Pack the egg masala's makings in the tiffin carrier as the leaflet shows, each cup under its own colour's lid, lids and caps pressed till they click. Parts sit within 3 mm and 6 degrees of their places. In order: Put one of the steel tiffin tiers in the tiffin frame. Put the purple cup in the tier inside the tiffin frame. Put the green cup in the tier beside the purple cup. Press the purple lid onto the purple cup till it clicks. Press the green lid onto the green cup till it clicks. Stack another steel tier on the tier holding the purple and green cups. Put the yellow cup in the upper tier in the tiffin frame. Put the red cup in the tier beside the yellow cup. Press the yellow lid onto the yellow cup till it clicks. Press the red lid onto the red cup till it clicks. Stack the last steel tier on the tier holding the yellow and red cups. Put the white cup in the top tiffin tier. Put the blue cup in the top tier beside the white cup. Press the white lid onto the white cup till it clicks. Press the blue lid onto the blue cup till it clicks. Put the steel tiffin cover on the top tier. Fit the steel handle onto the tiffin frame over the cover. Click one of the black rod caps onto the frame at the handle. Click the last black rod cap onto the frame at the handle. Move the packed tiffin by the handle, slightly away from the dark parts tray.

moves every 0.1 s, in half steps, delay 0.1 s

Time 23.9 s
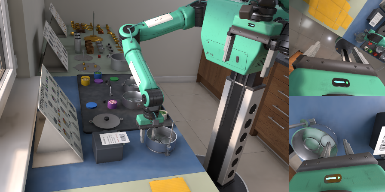C527 R523677488500600500406500465050e493582565 L575557415500600500441500581110e663530402

hold
R499496503
R499484503
R499464503
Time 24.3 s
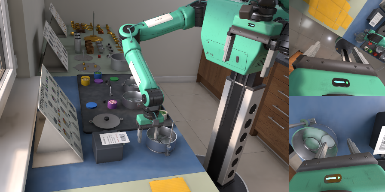C527 R523677488500600500406500465068e493581565 L575557415500600500441500581110e663530402

R501434502
R502410504
R501392502
R498388505
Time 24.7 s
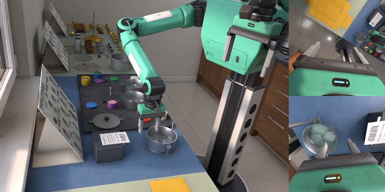C527 R523662488500600500406500465068e491575567 L575557415500600500441500581110e663530402

R489388520
R478398540499502498500e476436547
R463430566500512500500e476454571
R449460589500522500500e478476596
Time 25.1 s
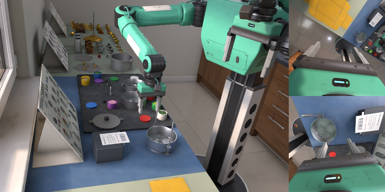C527 R520640493500600500406500467068e486561574 L575557415500600500441500581110e663530402

R441484601502528499500e482484605
R440498604502530499500
R441506603502530499500
R440512604500530500500
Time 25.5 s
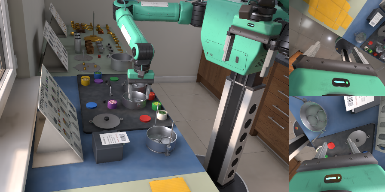C527 R508637514500600500401500487068e482557596 L575557415500600500441500581110e663531402

R441518601501530502500
R442522600501530502500e514500600
R442526600502530499500e519500596
R443532598502530499500e522502588
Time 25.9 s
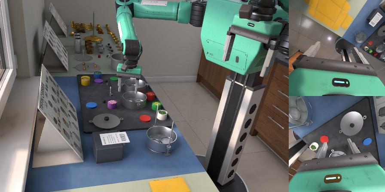C527 R496641535500600500400500509068e484557620 L575557415500600500441500581110e663530402

R446538594500528500500
R446544592501528502500
R447554592501530502500
R454562582500530500500
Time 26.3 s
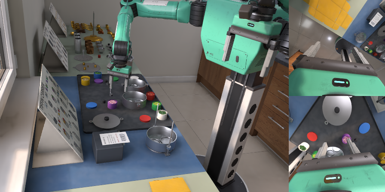C527 R484650555500600500405500531068e489559638 L575557416500600500441500581110e663530402

R463570568500528500500
R473572550501524502500
R486558528501514502500e498518490
R496540510501508502500e495510487
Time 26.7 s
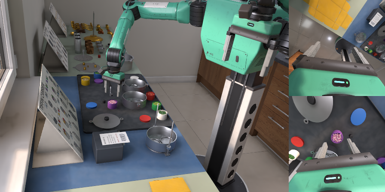C527 R477665568500600500412500548068e493563646 L575557416500600500441500581110e663530402

R501516502
R503504501500500500500
hold
hold
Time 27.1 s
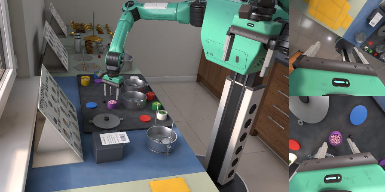C527 R476669568500600500413500550068e493564645 L575557415500600500441500581110e663530402

hold
hold
R502498499
R501498497
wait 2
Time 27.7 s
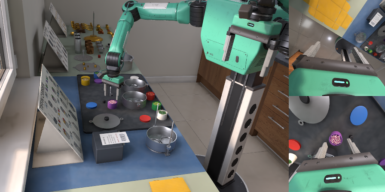C527 R476669568500600500413500550068e493564644 L575557416500600500441500581110e663530402

R503500501
R509516501
R513536499
R510546498
R504544498
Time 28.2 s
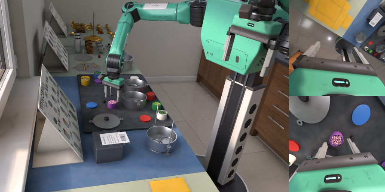C527 R477673567500600500413500550068e492566643 L575557416500600500441500581110e663530402

R503528501
hold
hold
hold
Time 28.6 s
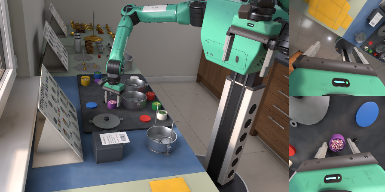C527 R478679567500600500413500550068e492569641 L575557415500600500441500581110e663530402

R500498500500500500460
R500500500500500500460
R501498502500500500460
R503498501500500500490
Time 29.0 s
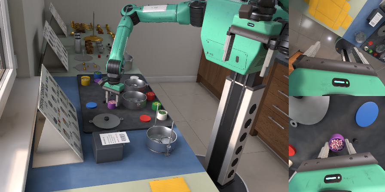C527 R478679567500600500413500550052e492569641 L575557416500600500441500581110e663530402

R503496501500500500490
R502482499498500501490
R500460500
R504432498
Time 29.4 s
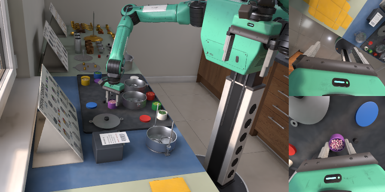C527 R478678567500600500413500550052e492569641 L575557415500600500441500581110e663530402

R510410493500504500500e504464520
R523402477502512499500e499466507
R540406461502518499500e492470492
R555416444502522499500
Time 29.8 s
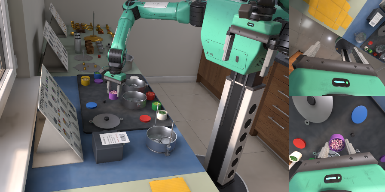C527 R480661565500600500415500553052e493562646 L575557416500600500441500581110e663530402

R564430436500522500500
R572440428500522500500
R574448428500524500500
R575452425499524498500
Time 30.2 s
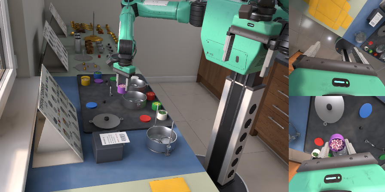C527 R492645552500600500425500566052e490559639 L575557415500600500441500581110e663530402

R577458424499522498500e473494416
R580462421500522500500
R580466421500522500500
R582470422499524498500
